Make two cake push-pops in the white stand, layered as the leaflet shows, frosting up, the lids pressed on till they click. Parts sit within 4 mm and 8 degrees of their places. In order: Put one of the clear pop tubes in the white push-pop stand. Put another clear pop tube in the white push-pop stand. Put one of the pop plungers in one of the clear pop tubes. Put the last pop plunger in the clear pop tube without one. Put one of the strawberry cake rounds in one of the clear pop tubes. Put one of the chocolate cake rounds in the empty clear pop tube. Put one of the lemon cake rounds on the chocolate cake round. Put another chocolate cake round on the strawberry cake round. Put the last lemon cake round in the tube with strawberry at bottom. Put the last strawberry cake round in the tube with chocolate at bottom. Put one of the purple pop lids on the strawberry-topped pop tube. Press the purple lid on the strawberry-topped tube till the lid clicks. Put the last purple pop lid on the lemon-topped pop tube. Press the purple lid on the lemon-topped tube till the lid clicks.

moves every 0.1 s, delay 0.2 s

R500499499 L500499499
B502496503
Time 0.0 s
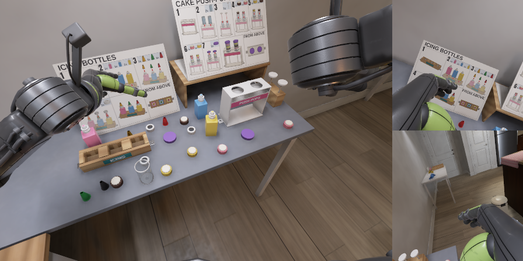C549 R568550342513559580599492490096t515488623i521606624m504606625r487607622l472604602e596494277 L457571353554556562577495437096t515512623i521394624m504394625r487393622l472396602e392584279 E490548

B507487510
B513474519
B519462528
B524454534
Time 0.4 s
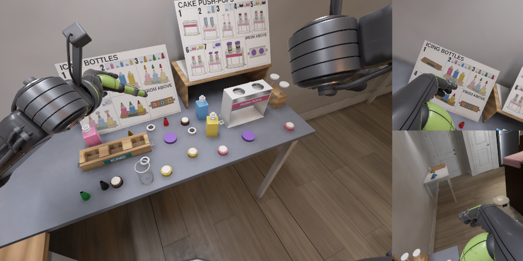C548 R569549342513558580599492490096t515488623i521606624m504606625r487607622l472604602e598494279 L457571354555556562577495437096t515512623i521394624m504394625r487393622l472396602e394584281 E490548

B527449538
B528447540
B527450539
B524456534
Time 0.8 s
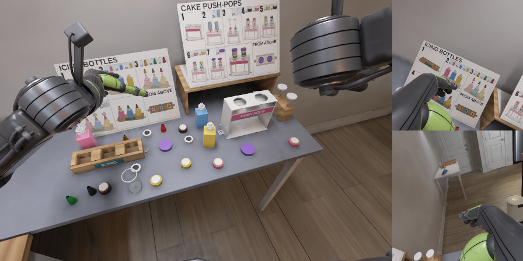C549 R568550342512559580599493490096t515488623i521606624m504606625r487607622l472604602e595494278 L457571353554557562577495437096t515512623i521394624m504394625r487393622l472396602e391584279 E490548

B519464527
B513475519
B506488509
hold
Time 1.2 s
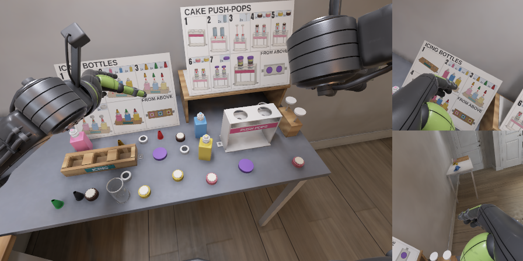C549 R567551341512559580599493490096t515488623i521606624m504606625r487607622l472604602e594494276 L456571353554557562577495437096t515512623i521394624m504394625r487393622l472396602e390584277 E490548

hold
hold
hold
hold
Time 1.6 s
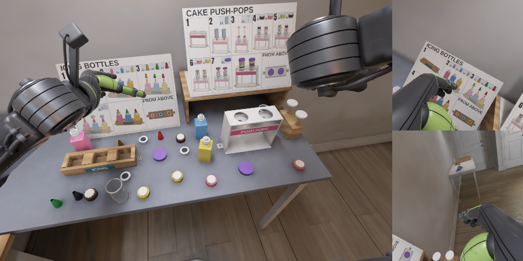C548 R568549342513558580599492490096t515488623i521606624m504606625r487607622l472604602e596494278 L457571353555556562577495437096t515512623i521394624m504394625r487393622l472396602e392584279 E490548

hold
hold
hold
hold
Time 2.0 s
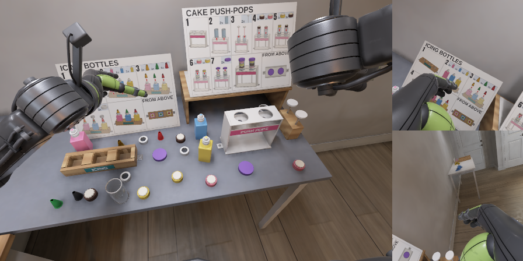C549 R568550342513559580599492490096t515488623i521606624m504606625r487607622l472604602e596494277 L457571353554556562577495437096t515512623i521394624m504394625r487393622l472396602e392584279 E490548

hold
Rm500497500
Ri498500500m500480498r500487501l500497502
Ri496500500m501453483r500460494l502476507
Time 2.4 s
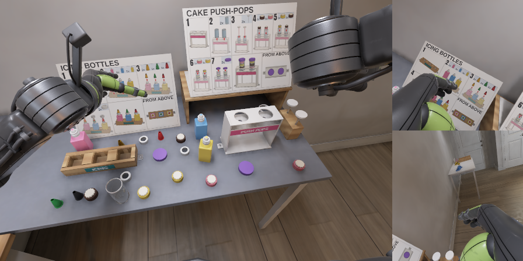C549 R568550342513559580599492490096t515488623i521606624m504606625r487607622l472604602e596494278 L457571353554556562577495437096t515512623i521394624m504394625r487393622l472396602e392584279 E490548

Ri495500500m502444459r502439468l506444494
Rm502459454r503448451l507438465
Ri498500500m502483466r502474452l505460454
Rr501494473l502489463
